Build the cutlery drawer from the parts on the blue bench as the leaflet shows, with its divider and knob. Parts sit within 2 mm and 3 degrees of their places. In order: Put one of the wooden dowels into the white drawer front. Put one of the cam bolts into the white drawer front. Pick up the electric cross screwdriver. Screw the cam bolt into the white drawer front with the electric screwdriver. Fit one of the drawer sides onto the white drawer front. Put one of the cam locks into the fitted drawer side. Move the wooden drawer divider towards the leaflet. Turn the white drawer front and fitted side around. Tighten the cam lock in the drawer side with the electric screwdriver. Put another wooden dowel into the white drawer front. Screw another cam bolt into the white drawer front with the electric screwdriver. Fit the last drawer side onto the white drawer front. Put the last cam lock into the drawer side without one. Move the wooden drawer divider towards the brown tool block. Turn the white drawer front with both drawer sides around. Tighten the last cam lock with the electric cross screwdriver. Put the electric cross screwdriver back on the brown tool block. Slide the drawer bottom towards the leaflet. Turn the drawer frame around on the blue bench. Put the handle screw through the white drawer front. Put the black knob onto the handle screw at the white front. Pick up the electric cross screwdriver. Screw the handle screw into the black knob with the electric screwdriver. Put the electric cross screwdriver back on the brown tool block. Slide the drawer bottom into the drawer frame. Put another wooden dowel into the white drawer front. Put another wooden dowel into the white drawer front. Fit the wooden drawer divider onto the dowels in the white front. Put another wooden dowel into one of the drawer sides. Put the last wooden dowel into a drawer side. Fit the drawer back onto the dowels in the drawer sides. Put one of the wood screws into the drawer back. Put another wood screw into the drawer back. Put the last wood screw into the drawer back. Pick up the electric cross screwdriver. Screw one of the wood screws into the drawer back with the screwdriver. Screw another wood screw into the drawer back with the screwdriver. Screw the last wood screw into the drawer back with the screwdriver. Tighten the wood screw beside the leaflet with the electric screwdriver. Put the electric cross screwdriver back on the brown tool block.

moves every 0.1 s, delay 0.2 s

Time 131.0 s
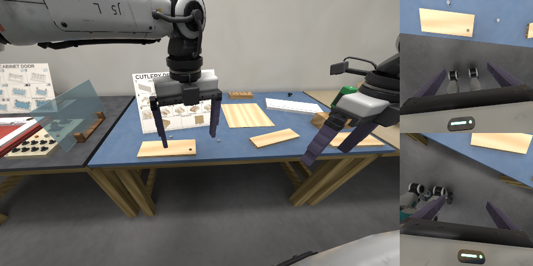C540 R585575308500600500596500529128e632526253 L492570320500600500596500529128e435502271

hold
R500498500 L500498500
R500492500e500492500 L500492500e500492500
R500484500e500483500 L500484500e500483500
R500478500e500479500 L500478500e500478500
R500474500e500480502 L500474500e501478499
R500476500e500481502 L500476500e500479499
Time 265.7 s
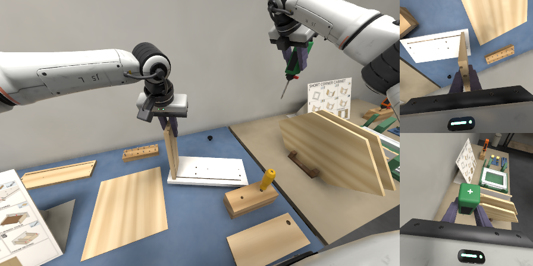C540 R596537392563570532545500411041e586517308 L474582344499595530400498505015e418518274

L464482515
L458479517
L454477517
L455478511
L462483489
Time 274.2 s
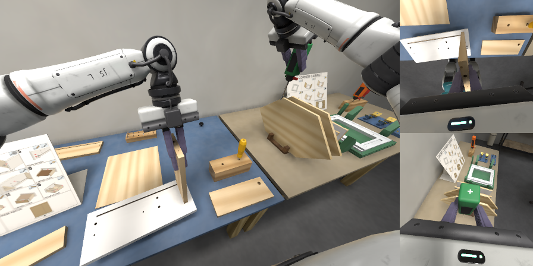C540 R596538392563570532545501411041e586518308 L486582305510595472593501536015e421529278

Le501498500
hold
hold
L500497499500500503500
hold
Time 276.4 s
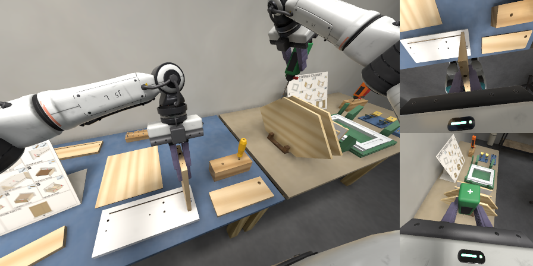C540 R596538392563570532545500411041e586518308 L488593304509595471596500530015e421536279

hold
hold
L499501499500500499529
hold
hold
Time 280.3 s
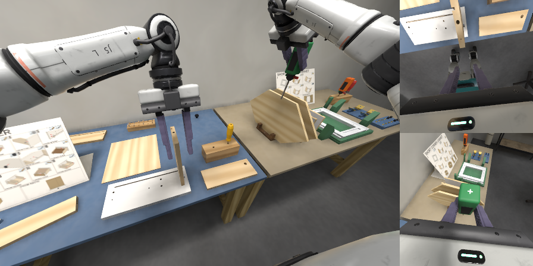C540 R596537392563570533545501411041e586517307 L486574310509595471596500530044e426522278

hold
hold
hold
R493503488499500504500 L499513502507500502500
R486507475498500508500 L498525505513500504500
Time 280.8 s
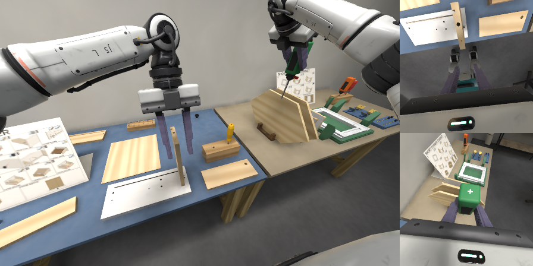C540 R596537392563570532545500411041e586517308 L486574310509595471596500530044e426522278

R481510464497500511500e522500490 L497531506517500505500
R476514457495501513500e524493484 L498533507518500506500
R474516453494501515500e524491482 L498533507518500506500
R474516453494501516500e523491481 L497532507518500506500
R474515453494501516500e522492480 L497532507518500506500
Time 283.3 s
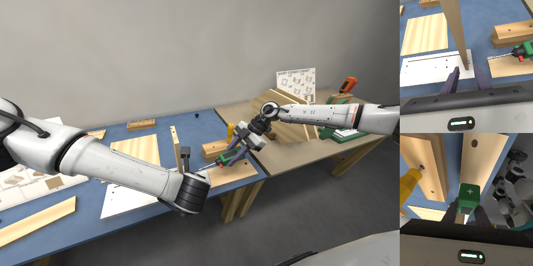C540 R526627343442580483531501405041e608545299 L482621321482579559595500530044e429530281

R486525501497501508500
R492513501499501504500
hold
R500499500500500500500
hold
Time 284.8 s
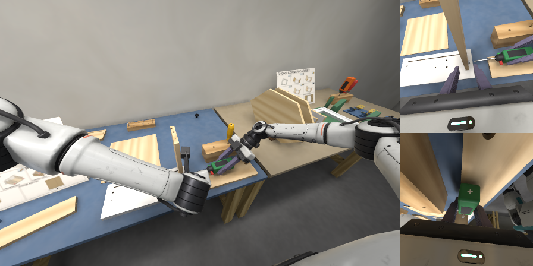C540 R519638343433571479530500404041e602555303 L482621321482579559595500530044e429530281

L498508506
L496516512
L495521516
L495522517
L495521516
L495518513500501501500
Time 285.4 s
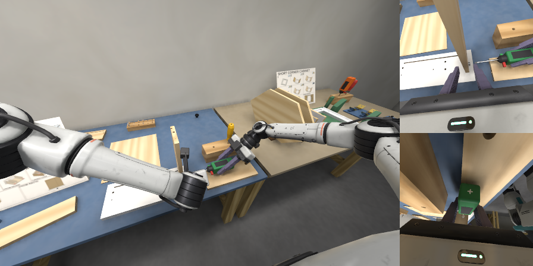C540 R519638343433571479530500404041e602555303 L481628326482579559595500530044e430536281

L497513510
L498508506500500500500
L499504503
hold
R499497498 L499501501
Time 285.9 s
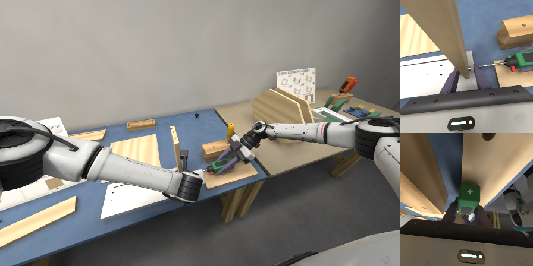C540 R519639344434572481528500404041e602554303 L479635332482579559596500529044e430540282

L499501501500500500460
L499501501500500500460
L499501501500499500460
hold
L499501500500499501465
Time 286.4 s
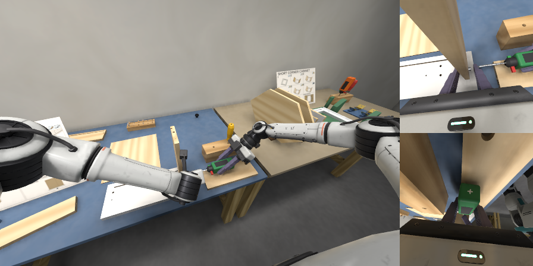C540 R519639344434572481528500404041e602554303 L479636332482579559596500529036e430540282

hold
hold
hold
hold
hold
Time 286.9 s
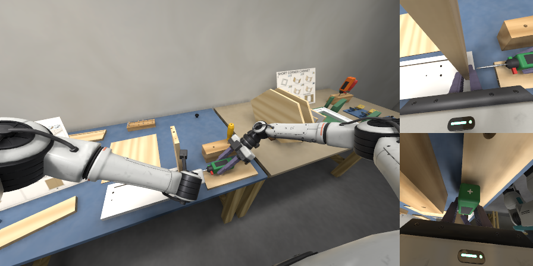C540 R519638343433571479530500404041e602555303 L479636332482579559595500530015e430540282

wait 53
L501500499499500500510
L501500499499500500509
hold
hold
L500500500
hold
L499499500
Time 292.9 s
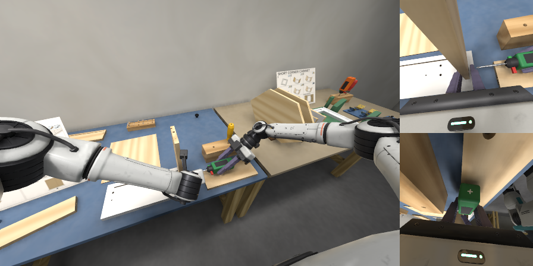C540 R519638343433571479530500404041e602555303 L479636332482579558596500530024e430540282

L501496497
L502493495
L502493494
L501493495
L501496497
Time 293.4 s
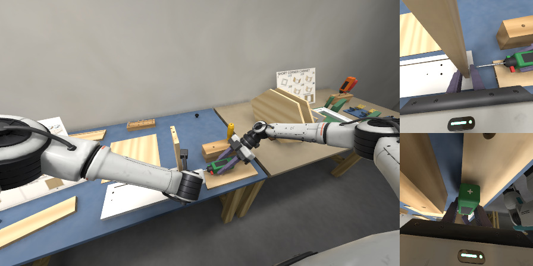C540 R519638343433571479530500404041e602555303 L480634330482579558595500530024e430539282

L500499499
hold
L500500500500500500476
hold
L500499499
hold
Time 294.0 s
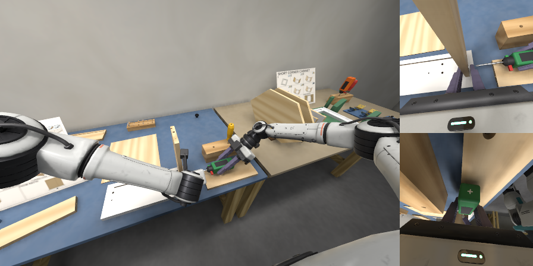C540 R519638343433571479530500404041e602555303 L480633329482579558595500530016e430538282

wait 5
L501498500
hold
hold
hold
R492499497500500501500
R486499494
R487499494500499500500
R492498497
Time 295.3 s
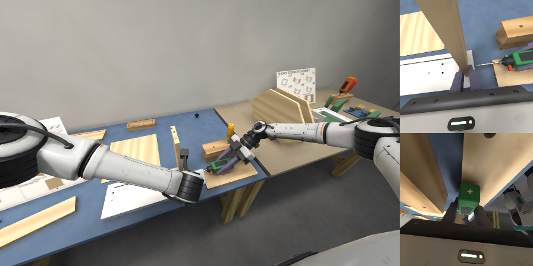C540 R516638342432571479530500405041e601555303 L480633329482579558595500530015e430538281

R495499498 L501498499
R497499498500500501500 L502498500500501500500
R496499498 L504498500
R495498497 L505498500501502499500
R495498497499499501500
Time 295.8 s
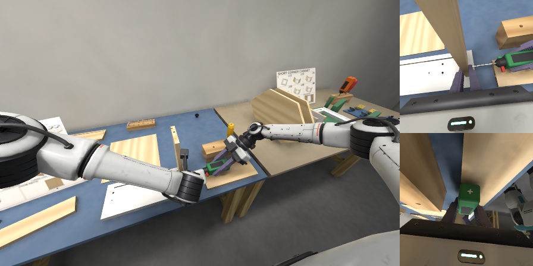C540 R514638341432571479530500405041e601555303 L480633329481579558595500530015e430538282

hold
hold
hold
hold
hold
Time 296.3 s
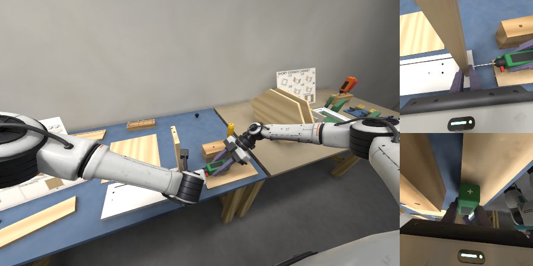C540 R513638341433571479530500405041e600555304 L480633329482579558596500530015e430538281

hold
R492498496 L509497501501502497500
R489498494499499502500 L512497502501503496500
R488498493 L514497502
hold
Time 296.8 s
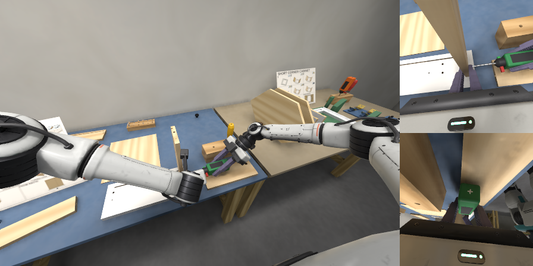C540 R513638341432571479530500405041e600555304 L480633329482579558595500530015e430538281

L514497501501504496500
hold
hold
hold
hold
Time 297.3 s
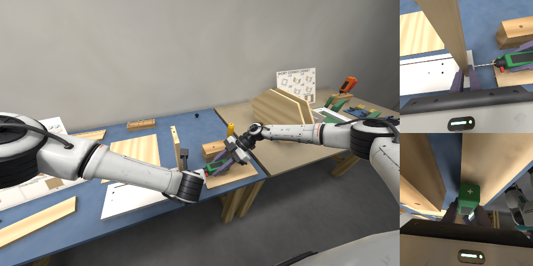C540 R513638341432570480530501405041e601555303 L480633329482579558595500530015e430538282

hold
hold
hold
hold
hold
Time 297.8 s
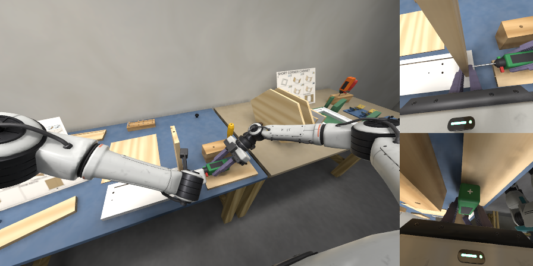C540 R513638341432570480530502405041e601555303 L480632329482580558595500530015e430538282

hold
hold
R492498495 L510498500501503498500
R495498496498499500500 L506498500501502500500
R497498498e496496503 L502498500501501500500
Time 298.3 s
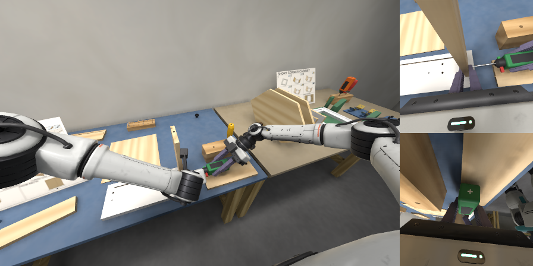C540 R513638341432570479530501405041e601556303 L480632329482580558595500530015e430538282

R499499499499500500500 L499499500500501501500
R500499500 L499499500
hold
L500499499500500501500
hold
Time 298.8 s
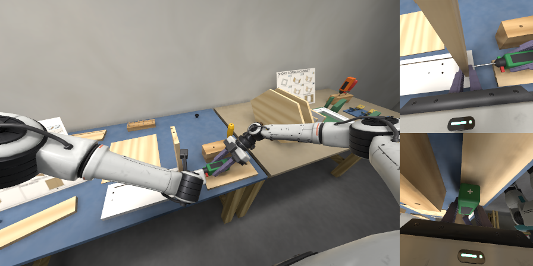C540 R513638341432571479530500405041e600555304 L480633329482579558595500530015e430538281

hold
L500498500500500501529
hold
hold
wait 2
L500501498
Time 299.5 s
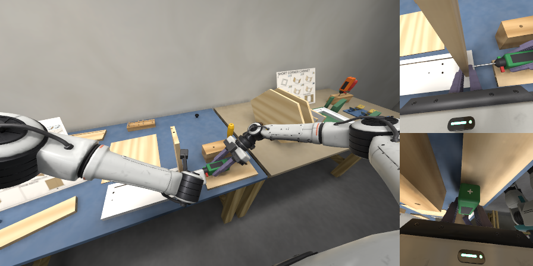C540 R513639341432571479530500405041e600555304 L480633329482579558595500530023e430538281

hold
R507497501 L501494494
R517495504499501501500 L504483486
R520486501495504501500 L505476478499501501500
R516474494490508501500 L502476472497502502500
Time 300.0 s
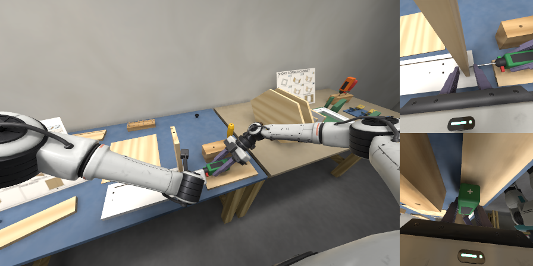C540 R515638342432571479530500405041e602555303 L480630327481579558596501530044e430536281

R511462490488509502500 L488486470495504504500
R510455490488509503500 L469500470492507507500
R511452492490507502500 L455505478492506506500
R513451494493504501500 L448501489495503503500
R513451499498500501500e512483489 L446495500499500501500
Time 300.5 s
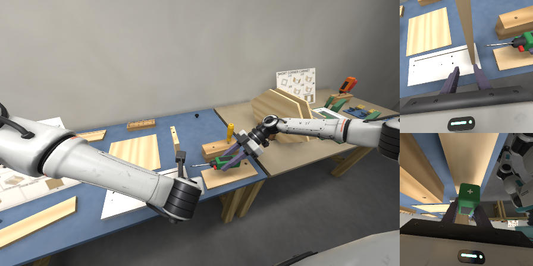C540 R523620338427564477515483403041e612548295 L472624313480583553597510521044e420527278

R514452505504496500500 L446490508502498499500
R514457511508493499500 L448487512504496496500
R513462515511491498500 L449485514505494495500
R511469516512490498500 L456484514506494496500e462500466
R509476515511492498500 L467487511506495497500e468507471
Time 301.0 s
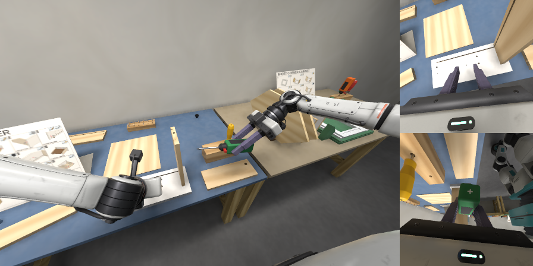C540 R531596340428566476520487403041e616541292 L443620315481582554597507524044e393522262

R505485511508495499500 L480492506504497498500e480508481
L492497502
hold
hold
R500499500
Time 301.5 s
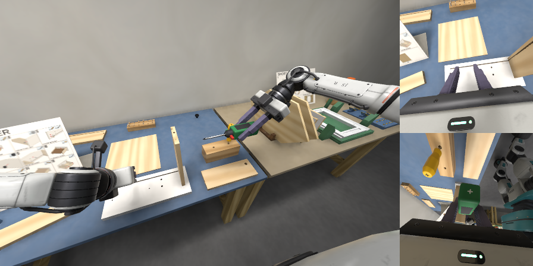C540 R534587346432571479530500405041e614538293 L431615319481579558596501529044e384524253

hold
L499500500
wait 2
L500500500
B504500500
B513500500
B526500500
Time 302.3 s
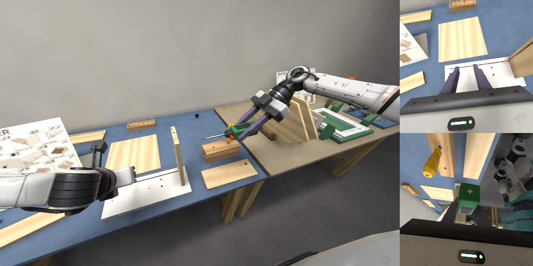C540 R534587346432571479530500405041e614538294 L431615320481579558596501530044e384524254

R500500502 B538500500
B548500500
B555500500
B560500500
B562500500
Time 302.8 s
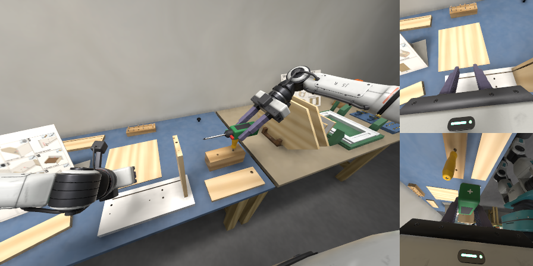C540 R534587346432571479530500405041e613538296 L431615320481579558596501530044e383524257

B562500500
B559500500
B553500500
B544500500
B534500500
